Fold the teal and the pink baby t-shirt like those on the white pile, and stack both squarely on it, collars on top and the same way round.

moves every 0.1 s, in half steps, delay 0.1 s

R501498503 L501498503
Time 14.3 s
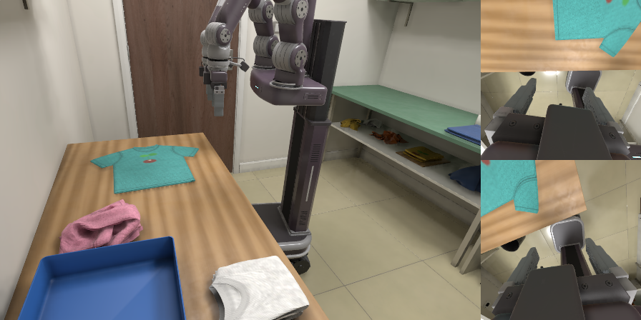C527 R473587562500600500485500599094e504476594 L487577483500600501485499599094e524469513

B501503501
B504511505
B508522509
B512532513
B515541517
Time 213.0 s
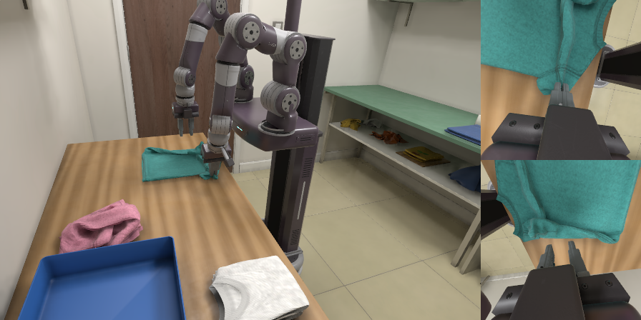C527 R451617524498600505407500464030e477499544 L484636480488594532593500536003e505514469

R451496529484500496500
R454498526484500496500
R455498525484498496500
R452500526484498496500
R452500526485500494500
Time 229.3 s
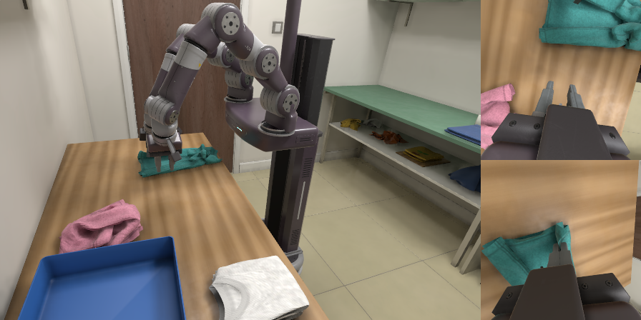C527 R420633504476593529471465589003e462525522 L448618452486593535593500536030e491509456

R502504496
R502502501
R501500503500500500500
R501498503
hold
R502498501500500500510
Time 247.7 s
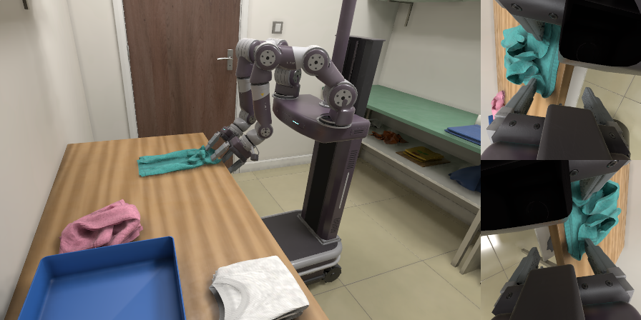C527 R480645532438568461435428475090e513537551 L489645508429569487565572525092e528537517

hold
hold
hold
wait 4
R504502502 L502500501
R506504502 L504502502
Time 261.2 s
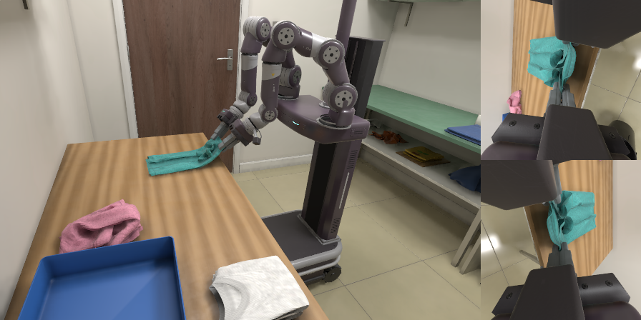C527 R480624531441568457435428475004e520516561 L489624507427567492564573525007e541517513

R480468492511502479500 L480468490506498476500
R476468490511502479500 L477468488505498478500
R476470490512502481500 L476470486505498478500
R474470489512504481500 L475472487506498476500
R475472487511504479500e494488504 L476476486504496476500
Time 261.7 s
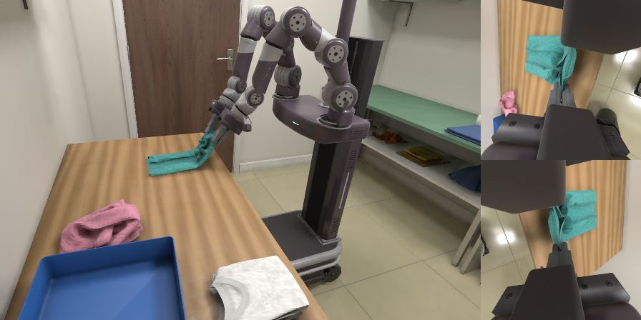C527 R474616528453581465424443470004e523506567 L483616504442581495577557529007e548507509

R475476487511502479500e484490498 L476478486503496477500e493494497
R473480491512502481500e488496497 L475480487505498478500e484498491
R475484492511502483500 L477482488504500480500
R474482489510502482500 L477484488504500480500
R475482487510500480500 L475484487504498480500
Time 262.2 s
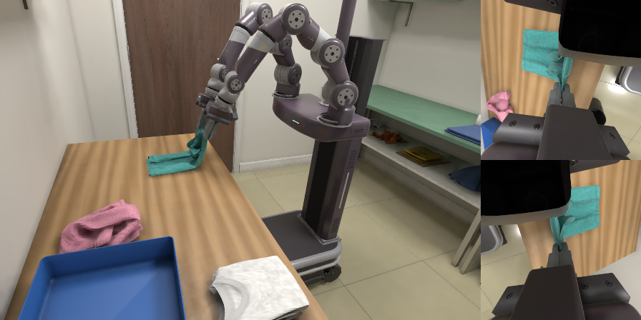C527 R466610525469592475414462467004e521505567 L475610500460592498586538533007e545506507

R474486489510500480500 L473484487504498480500
R474488489510502482500 L474486485504498480500
R475488487510502482500 L474488485504498480500
R474488489509500484500 L475490487503500482500
R485494494506500490500 L485494494503500488500
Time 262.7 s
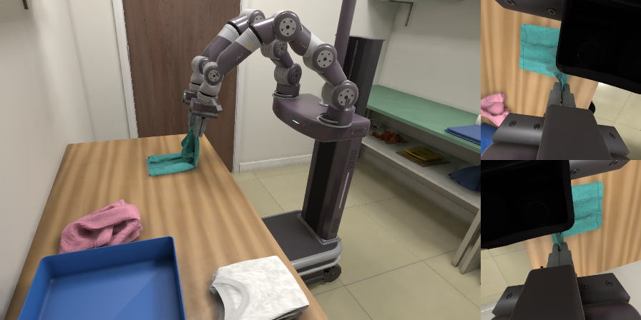C527 R458606521486598484408481465004e514512564 L468606496479598502591519536007e537512504

hold
R504496502
hold
hold
hold
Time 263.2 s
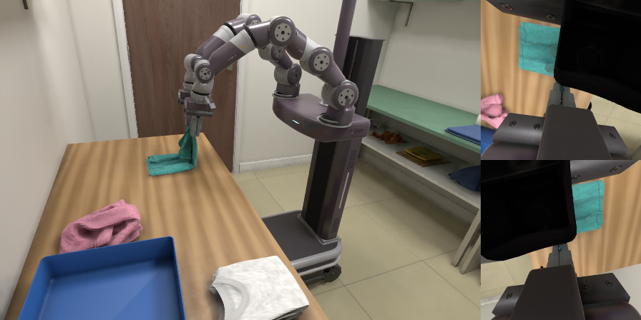C527 R456606520490599487408486464004e511515563 L466606495484599503592514536007e535515503

L500500500
R502500501
hold
hold
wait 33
R506498502 L504498502 B501500500
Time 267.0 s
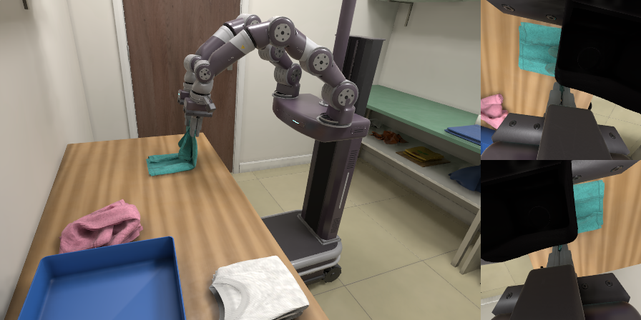C527 R456606520490599487408486464004e511515563 L465606495484599503592514536007e535515503

R507498503 L507498503 B503500500
R507498503 L507498503 B504500500
R507498503 L507498503 B504500500
R509498504 L511498505 B504500500
R512498507 L513498505 B505500500
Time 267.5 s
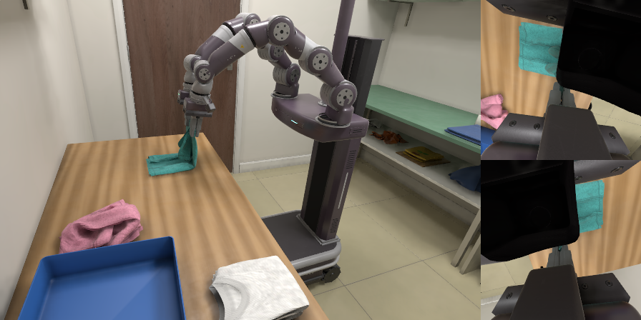C527 R456606520490599487408486464004e511514563 L465606495484599503592514536007e534514503

R514498508 L515498506 B506501500
R515498506 L515498506 B507501500
R517500507 L516498504 B508500500
R518500508 L518498508 B509500500
R520498510 L520498510 B510501500
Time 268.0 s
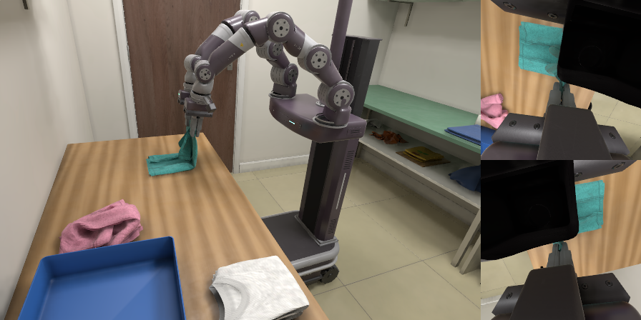C527 R456606520490599487408486464004e509511562 L466606495484599503592514536007e533512502

R520498508 L520498508 B510501500
R521498507 L523498507 B510500500
R524498510 L524498510 B511500500
R525498513 L523498512 B512501500
R523498512 L524498510 B513501500
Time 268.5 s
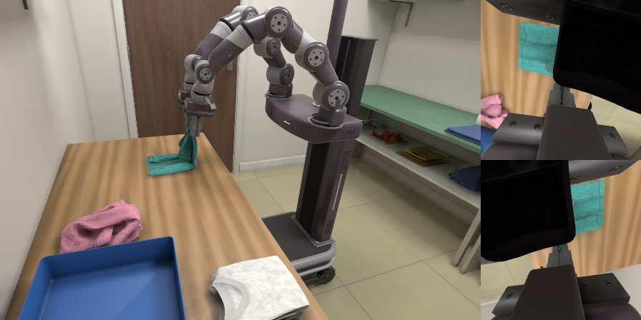C527 R456606520490599487408485464004e507508561 L466606496483599503592514536007e531508501

R526498511 L527498509 B513500500
R528498512 L528498512 B514500500
R529498514 L530498512 B514501500
R530498512 L528498512 B515501500
R530498512 L530498512 B515501500
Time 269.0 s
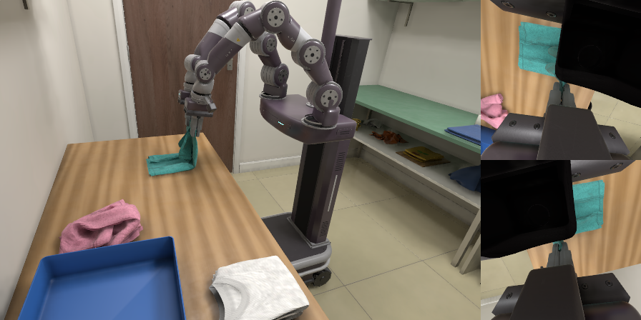C527 R456606520490599486408485464004e505504560 L466606495484599503592514536007e528505500

R530498512 L531498513 B516501500
R531500513 L531498513 B516501500
R531498513 L531498513 B516500500
R532498516 L533498514 B516500500
R532498516 L533498514 B517501500
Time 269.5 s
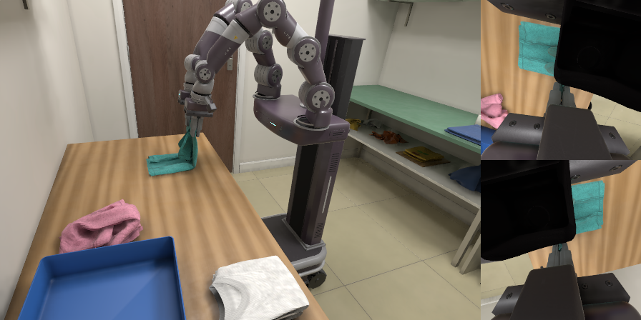C527 R456606520490599487408485464004e501501559 L466606495484599503592514536007e525501498

R533498514 L533498514 B517501500
R533500514 L534498512 B517501500
R533500514 L533498514 B517501500
R535498515 L535498515 B517501500
R534498516 L535498515 B517501500
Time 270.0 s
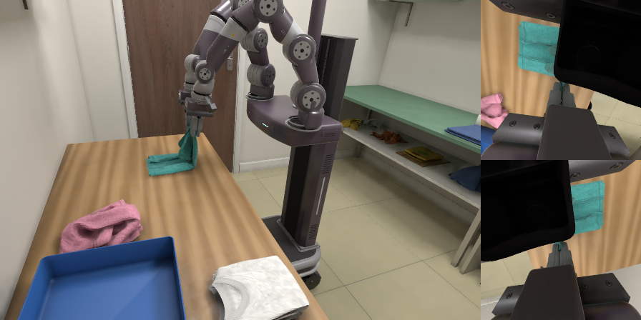C527 R457606520490599487408485464004e498497558 L466606495483599503592514536007e522498496

R532498516 L535498515 B517501500
R533498514 L533498514 B517501500
R533500514501498498500 L533498514 B517500500
R533498514 L533500514 B517500500
R532498516 L531500515 B517501500
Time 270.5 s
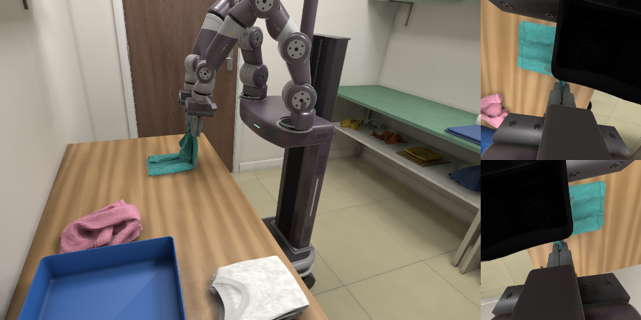C527 R457606520490599487408486464004e494494556 L467606495483599503592514536007e519495494

R532498516 L532498516 B517501500
R531500513 L532498511 B516501500
R531500513 L532498511 B516501500
R531498513 L531498513 B516501500
R531498513 L531498515 B515501500
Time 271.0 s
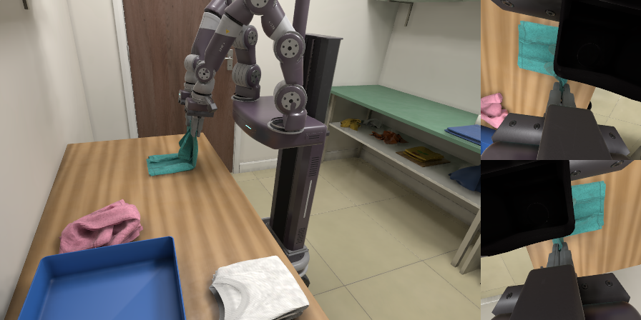C527 R457606520490599487408486464004e491492555 L467606495484599503592514536007e516493492

R529498514 L530498512 B515501500
R528498512 L528498512 B514500500
R526498511 L528498512 B514500500
R527500513 L526498511 B513501500
R526500511 L526500511 B513501500
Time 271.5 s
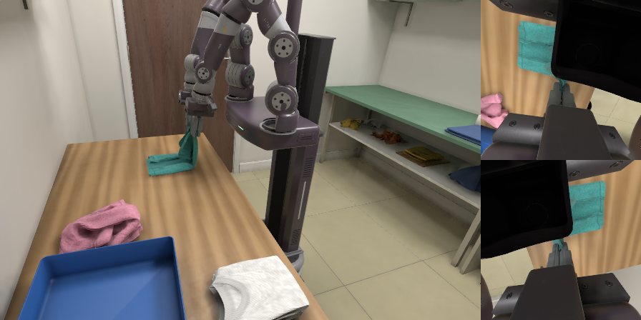C527 R457606520490599486408486464004e488490555 L467606495484599503592514536007e514491490

R524500510 L524500510 B512500500
R522498509 L522498509 B512500500
R521498511 L522498509 B511501500
R520498508 L520498508 B510501500
R518498508 L520500508 B509500500
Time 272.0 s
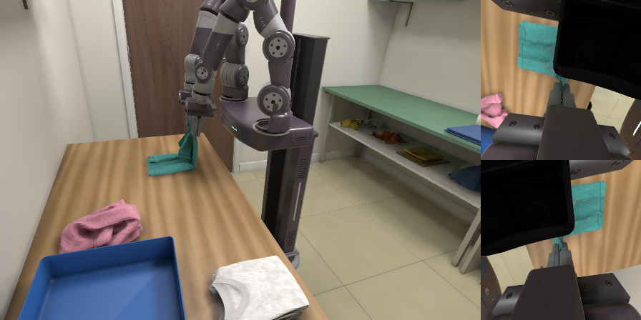C527 R457606520490599487408486464004e485489554 L467606495484599503592514536007e512490488

R518500508 L518498508 B509500500
R516500509 L514498508 B508501500
R513498505 L515500506 B507501500
R514498504 L516500504 B507500500
R513500505 L511498505 B506500500
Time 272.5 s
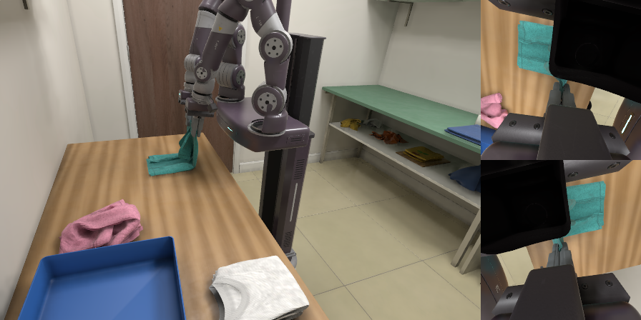C527 R457606520490599487408486464004e483488554 L467606495484599503592514536007e510489486

R508500506 L508498506 B505500500
R507498503 L509498504 B504500500
R507498503 L507498503 B503500500
R506500502 L506500502 B502500500
R506500502
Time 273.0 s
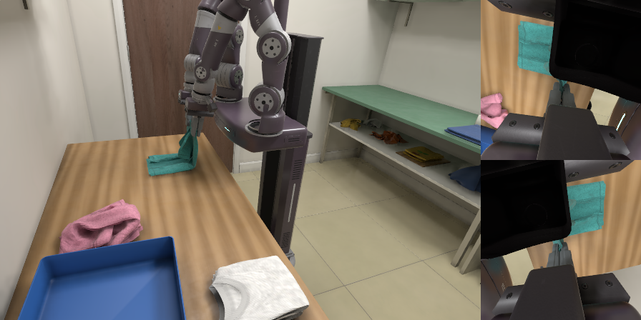C527 R457606520490599487408486464004e482488554 L467606495484599503592514536007e510489486

hold
hold
hold
hold
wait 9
R483502493503500493500 L483502493503500493500
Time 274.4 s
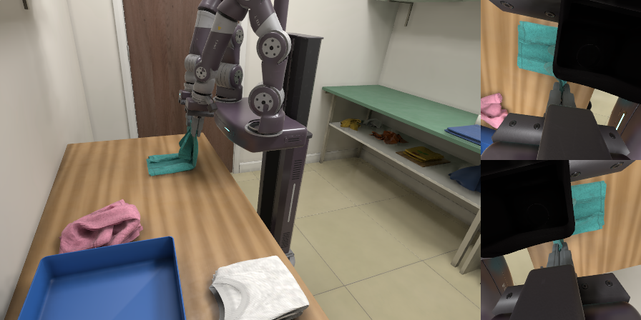C527 R457606520490599487408486464004e482488554 L467606495484599503592514536007e509489486

R465504485505500487500 L465504485504500486500
R456506482507500483500 L456506482507500483500
R457508484507500483500 L458508482507500483500
R462508486506500485500 L463508485506500485500
R466508488506502485500 L465508485504500484500
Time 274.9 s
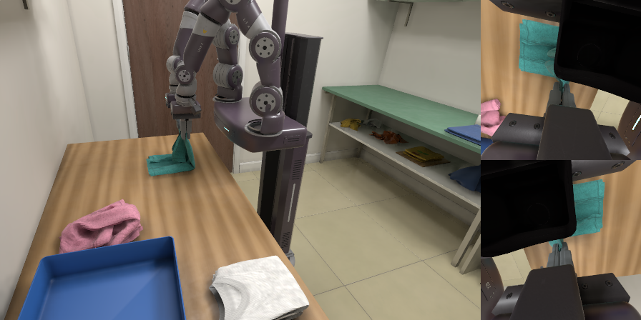C527 R448608516504600492407500463004e473491548 L457608492497600508593500536007e498492484

R468510489506502485500 L469510485504500484500
R469512487506500485500 L469512485506500485500
R470514488505500487500 L471512486505500487500
R472516488505500489500 L473514487503500488500
R474516489504500491500 L474518489502500490500
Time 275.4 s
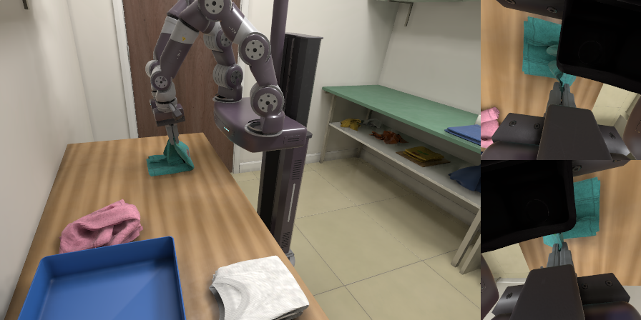C527 R439611513517598497408515464004e461498541 L448611488511598514592485536007e485498481

R474518489504500491500 L474520489504500491500
R476520490505500489500 L477520488504500491500
R478522491505500489500 L479522489504500491500
R480524492504500491500 L480524490504500491500
R482524492504500491500 L482522490502500490500
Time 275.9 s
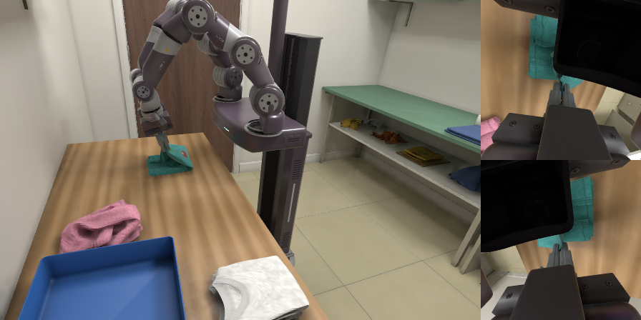C527 R431617509527596501410526465004e450506535 L441617484521596518590474535007e474507478

R483522493503500493500 L484522491501500492500
R485522494502500494500 L485522494502500494500
R488522493502500496500 L487522495502500496500
R488522493502500496500 L488522493502500496500
R489522495502500494500 L488524493502500496500
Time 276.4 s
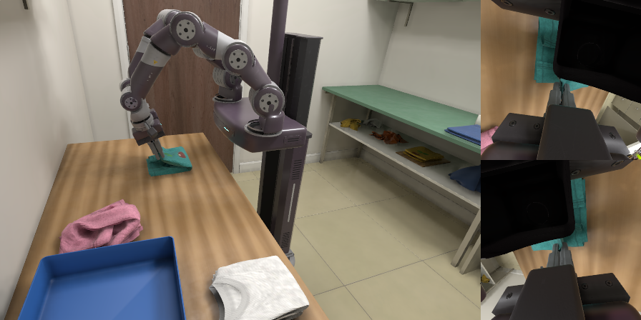C527 R427624507533594504412533466004e443515531 L436624482527594520588467534007e465516476

R489524495502500494500 L489524495502500496500
R491526496502500494500 L491524496502500494500
R494524498502500496500 L493522497502500494500
R498512499 L496514498
hold
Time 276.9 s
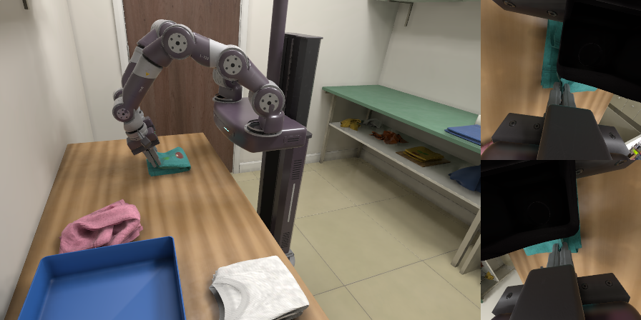C527 R424631506538592506414537466004e438523528 L433630481532592522587462533007e460524474

hold
hold
R501500503
hold
hold
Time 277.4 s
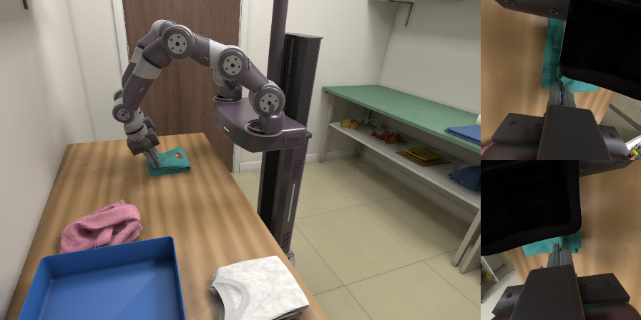C527 R424631506538592505414537466004e438524528 L433631481532592522587463533007e459524474

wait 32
R502500501
R502506501 L504504500
R504510502 L504510500
R503510503 L502510501
R501508503500500500510 L502508501500500500505
R500504500500500500505 L502504501
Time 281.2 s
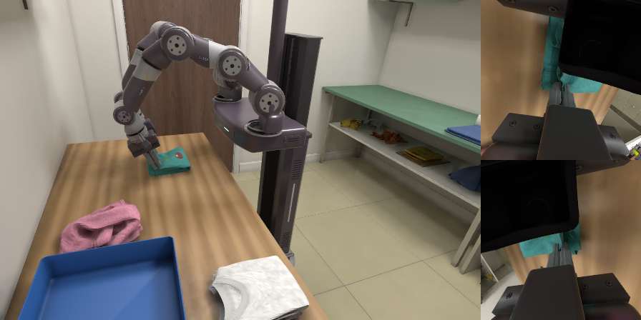C527 R424633506538592505414537466004e437525528 L434632481532592522587462533007e459526474

R500500500500500500508 L500500500499500502504
R498500499 L498500499
R498500499499500502513 L496500498499500502508
R496500498 L494500498
R494498498499500502508 L494498498499500502508
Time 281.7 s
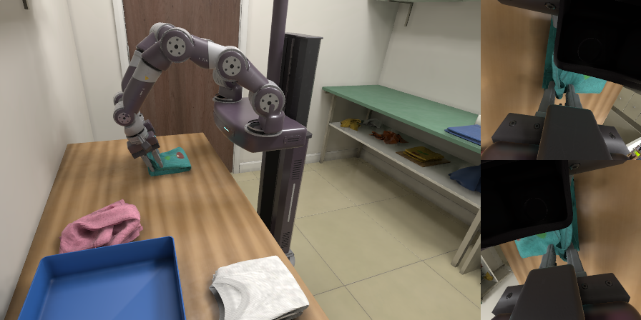C527 R424634506538592505414537466024e437526528 L433633481531593522587463533024e458526474

R494498498 L494498498
R494498498499500502500 L494498498499500502503
R493498497498500504500 L493498497498500504500
R491498496498500506505 L491498496498500506500
R489496495497500507500 L488496497497500507500
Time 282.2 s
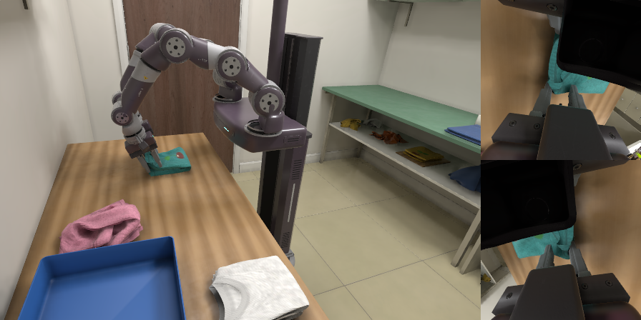C527 R421634505536593504413535466032e436526528 L431633480529593521588465533035e458527473

R487494495497500507503 L486494496497500507505
R483492495497500507500 L483492493497500507500
R481492494497500507500 L483492493497500507500
R489494495 L491494496
hold
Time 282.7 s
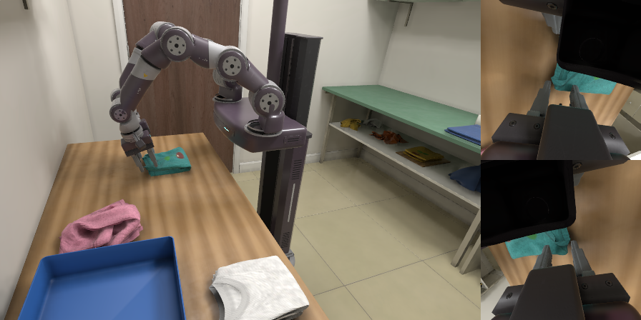C527 R417632504530595502411528465040e437525528 L427632478523596518590472534040e459525473

L500498500
hold
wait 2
L504498502
R504496500
hold
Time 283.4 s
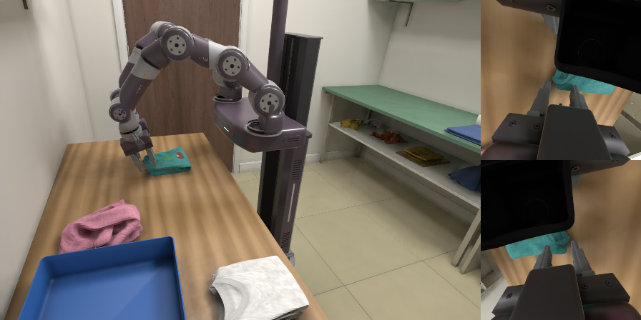C527 R416632503529596502411528465040e437525528 L426632478523596518590472534040e459525473

hold
L502498501
hold
R501492503501508503500 L503490497499492502503
R499476508501522503500 L505476493499478502500
R500468511501530503503 L508468492497470501500
R500468511501532503500 L508466490497468501500
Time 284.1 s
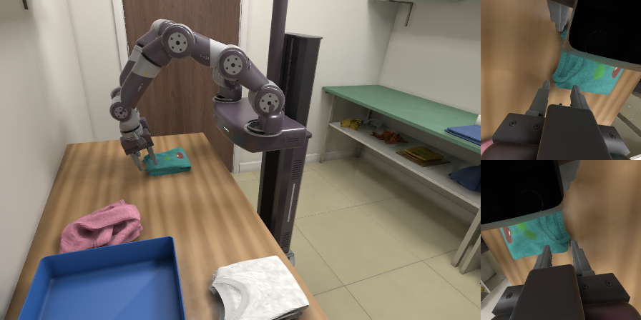C527 R416630504528596500408527472040e438522530 L426630477521596519587473541043e461523473

R502474512501532503504 L508472492497468501500
R500480511501532503500 L508480492497468501500
R501488509502532501500 L507490494497468501503
R502494510502532501500 L506494496500468500500
R502498510502530501500 L508498497500470500500
